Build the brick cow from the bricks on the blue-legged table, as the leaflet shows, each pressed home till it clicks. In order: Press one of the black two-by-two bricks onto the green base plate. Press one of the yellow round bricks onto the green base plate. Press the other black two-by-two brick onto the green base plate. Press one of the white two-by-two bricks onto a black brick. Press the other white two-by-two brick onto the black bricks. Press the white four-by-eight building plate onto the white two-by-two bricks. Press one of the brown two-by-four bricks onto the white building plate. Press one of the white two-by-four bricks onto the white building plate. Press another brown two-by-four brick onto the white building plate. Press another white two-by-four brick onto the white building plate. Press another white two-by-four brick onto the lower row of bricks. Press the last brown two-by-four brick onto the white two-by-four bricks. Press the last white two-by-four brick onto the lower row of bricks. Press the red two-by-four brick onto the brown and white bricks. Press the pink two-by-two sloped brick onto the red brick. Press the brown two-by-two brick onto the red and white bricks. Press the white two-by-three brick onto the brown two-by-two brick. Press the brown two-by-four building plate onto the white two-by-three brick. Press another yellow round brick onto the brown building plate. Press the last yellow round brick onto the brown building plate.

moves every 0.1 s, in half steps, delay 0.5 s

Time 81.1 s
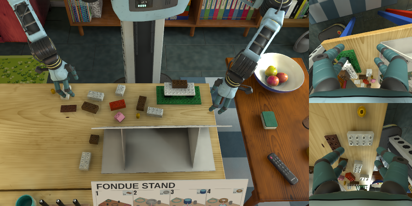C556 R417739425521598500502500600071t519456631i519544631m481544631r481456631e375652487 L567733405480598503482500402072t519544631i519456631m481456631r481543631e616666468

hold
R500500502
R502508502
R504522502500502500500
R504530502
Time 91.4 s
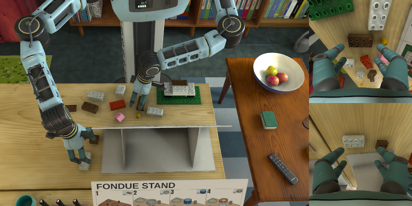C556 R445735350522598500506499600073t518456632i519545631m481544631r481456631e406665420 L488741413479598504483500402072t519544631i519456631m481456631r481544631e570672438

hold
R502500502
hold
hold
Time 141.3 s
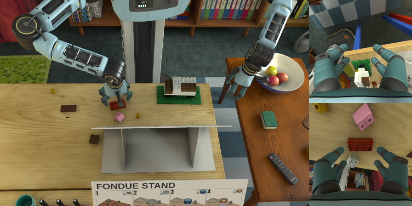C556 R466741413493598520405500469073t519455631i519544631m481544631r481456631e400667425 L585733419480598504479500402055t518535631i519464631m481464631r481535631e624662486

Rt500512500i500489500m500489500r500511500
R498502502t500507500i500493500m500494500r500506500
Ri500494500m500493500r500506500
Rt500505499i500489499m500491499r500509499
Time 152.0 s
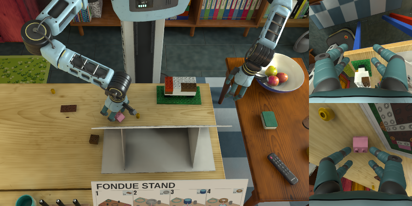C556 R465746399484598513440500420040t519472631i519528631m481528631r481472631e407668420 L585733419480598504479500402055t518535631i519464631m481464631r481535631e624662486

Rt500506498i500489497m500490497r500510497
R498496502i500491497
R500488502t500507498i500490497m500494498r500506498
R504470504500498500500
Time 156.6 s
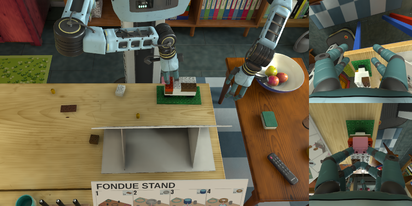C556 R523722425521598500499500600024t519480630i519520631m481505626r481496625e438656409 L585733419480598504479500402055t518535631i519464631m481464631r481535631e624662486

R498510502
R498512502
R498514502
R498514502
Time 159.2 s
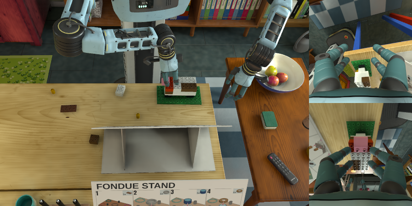C556 R522721424521598500499500600040t519472631i519528631m481527631r481473631e436656409 L585733419480598504479500402055t518535631i519464631m481464631r481535631e624662486

R353518426501506514500
R353530428499508518500
R355540430499510520500
R355550434501512520500
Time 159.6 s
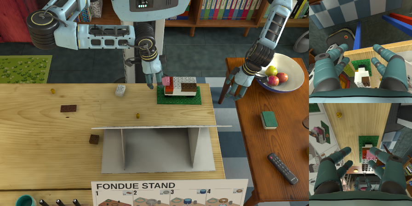C556 R503714413521598500499500600040t519472631i519528631m481528631r481472631e415653415 L585733419480598504479500402055t518535631i519464631m481464631r481535631e624662486

R357556434501512520500e464512538
R361562430501510520500e475508525
R371564425501510520500
R404562416501508518500
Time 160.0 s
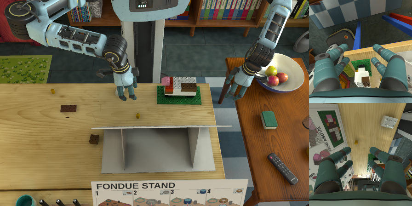C556 R479716400516599500502500600040t519472631i519528631m481528631r481472631e398655426 L585733419480598504479500402055t518535631i519464631m481464631r481535631e624662486

R442558410
R479556423498502508500
R500552444
R507538470
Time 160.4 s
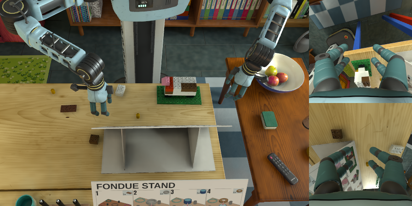C556 R455725388506600500508499600040t519472631i519528631m481528631r481472631e391657433 L585733419480598504479500402055t518535631i519464631m481464631r481535631e624662486

R503522488
R502510498
R500506500
hold
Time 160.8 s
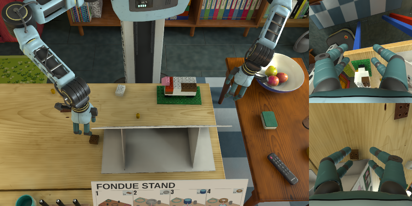C556 R442736374498600502512499599040t519472631i519528631m481528631r481472631e395659429 L585733419480598504479500402055t518535631i519464631m481464631r481535631e624662486

hold
hold
hold
hold
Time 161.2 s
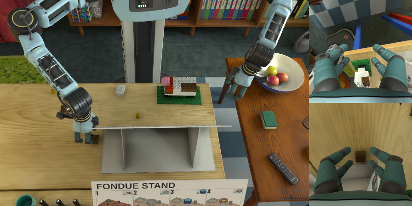C556 R443741370497600501512500599040t519472631i519528631m481528631r481472631e398661426 L585733419480598504479500402055t518535631i519464631m481464631r481535631e624662486

hold
R500498502
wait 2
R502514504
R502528504
R502532504
R500526502
R498518502
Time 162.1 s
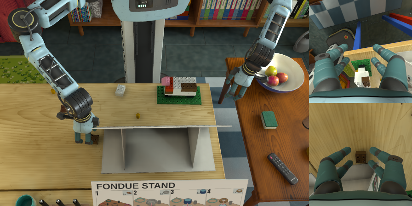C556 R443741370497600500512500599040t519472631i519528631m481528631r481472631e398662426 L585733419480598504479500402055t518535631i519464631m481464631r481535631e624662486

R498510502t499505500i500496500m500495500r500505500
R500504502
Rt500505500i500496500m500495500r500505500
Rt500504500i500496500m500496500r500504500
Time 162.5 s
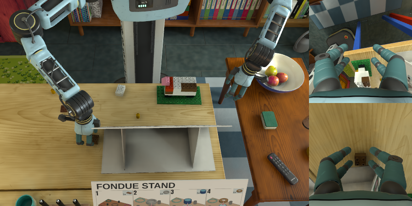C556 R443745370497600500512500599040t519472631i519528631m481528631r481472631e399663425 L585733419480598504479500402055t518535631i519464631m481464631r481535631e624662486

Rt500503500i500496500m500497500
Rt500503499i500496499m500495498r500505498
Rt500503499i500495499m500492498r500508498
R498490502t500504498i500494498m500490497r500510497
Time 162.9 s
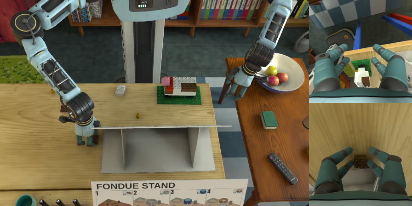C556 R443747370497600500512500599033t518476631i519525631m481524631r481476631e400664425 L585733419480598504479500402055t518535631i519464631m481464631r481535631e624662486

R500474504
R503440514i500496499e486472509
R505406528500502500500t500501500
R510382550500512500500
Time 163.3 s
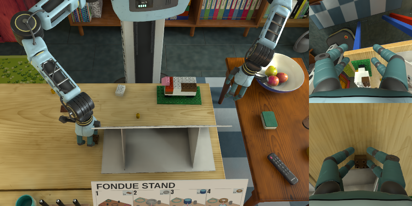C556 R443747370497600500512500599025t519480631i519521630m481522631r481478631e400664425 L585733419480598504479500402055t518535631i519464631m481464631r481535631e624662486

R515370567502528500500
R522370583502558500500
R532374591502586500500
R558386590502608500500
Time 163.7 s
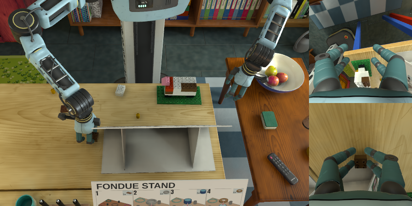C556 R444741371497600500512500599017t519483629i519516629m481522631r481478631e398662426 L585733419480598504479500402055t518535631i519464631m481464631r481535631e624662486

R586402584502618500500e517464483
R613426571502622500500
R633446558504624500500
R648466546504624498500
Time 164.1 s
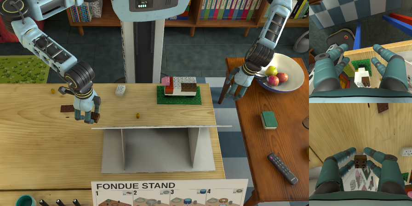C556 R447720382498600500533501594015t519483629i519515629m481522631r481478631e392656432 L585733419480598504479500402055t518535631i519464631m481464631r481535631e624662486

R656478537502624498500e613468423
R658488535502624498500e623468431
R658490535500626498500e628466443
R658492541500626498500e632470454
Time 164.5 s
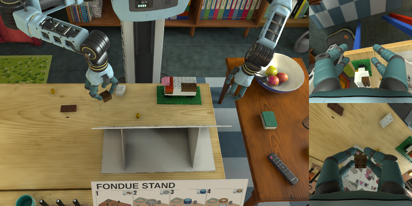C556 R461704396498600501585501552015t519483629i519515629m481522631r481478631e393650431 L585733419480598504479500402055t518535631i519464631m481464631r481535631e624662486

R654490549500626496500e637474466
R647488566500624496500e633472480
R636492582500624496500e628470495
R616520591500618496500
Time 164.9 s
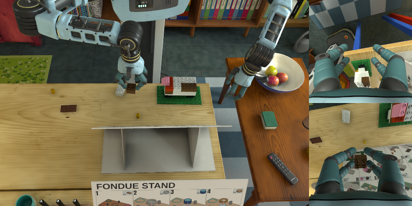C556 R488700401499600503598501482015t519483629i519515629m481522631r481478631e410645419 L585733419480598504479500402055t518535631i519464631m481464631r481535631e624662486

R594554590500608496500
R563588571500580498500
R536606547500550498500
R517600525e536536496
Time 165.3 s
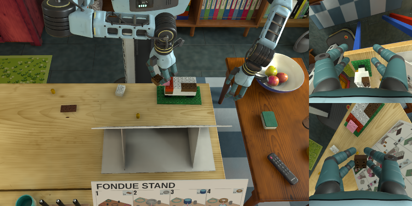C556 R514699410501600502561501420015t519483629i519515629m481522631r481478631e434639412 L585733419480598504479500402055t518535631i519464631m481464631r481535631e624662486

R507582514
R502554508
R500530504
hold
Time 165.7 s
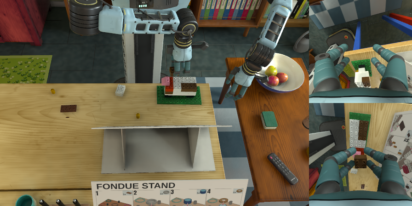C556 R529708423502600500507500400015t519483629i519515629m481522631r481478631e452638412 L585733419480598504479500402055t518535631i519464631m481464631r481535631e624662486

R498504502
hold
hold
hold
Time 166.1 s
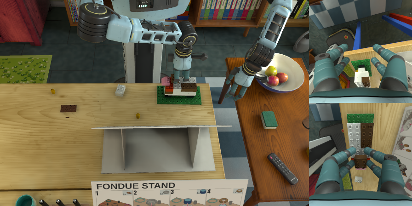C556 R531721425502600500501500400015t519483629i519515629m481522631r481478631e457644412 L585733419480598504479500402055t518535631i519464631m481464631r481535631e624662486

hold
hold
R496498500
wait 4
R498502502t500503499i500496499m500486496r500514496
Rt500512495i500482492m500472488r500527488
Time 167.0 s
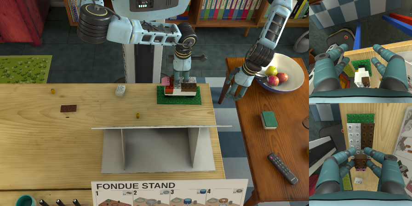C556 R531722425503600500501500400015t519483629i519515629m481522631r481478631e457644412 L585733419480598504479500402055t518535631i519464631m481464631r481535631e624662486

Rt500522489i500469481m500459476r500541476
R498502502t500520488i500471479m500457471r500543471
Rt500512493i500482488m500460475r500541475
Rt500505497i500491494m500467482r500533482
Rt500499500i500500499m500475489r500525489
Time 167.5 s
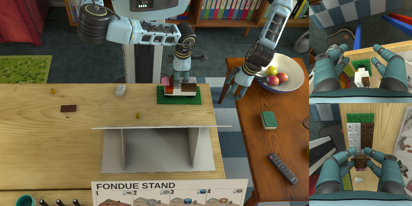C556 R530723425503600500501500400012t519485629i519513628m481521631r481479631e457644412 L585733419480598504479500402055t518535631i519464631m481464631r481535631e624662486

Rt500493502i500509503m500485494r500516494
Rt500488504i500518506m500495498r500506498
Rt500488504i500518506m500497499r500503499
Rt500504499i500496498m500477491r500522491
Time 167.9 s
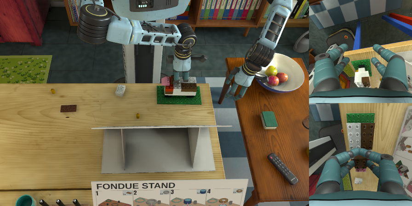C556 R530723425503600500501500400000t519492625i519503623m481520631r481479631e457645412 L585733419480598504479500402055t518535631i519464631m481464631r481535631e624662486

Rt500520491i500472484m500462479r500538479
Rt500526486i500464476m500456471r500544471
Rt500517490i500475483m500457472r500543472
Rt500509495i500487492m500462477r500538477
R494498500t500502499i500495498m500469485r500531485
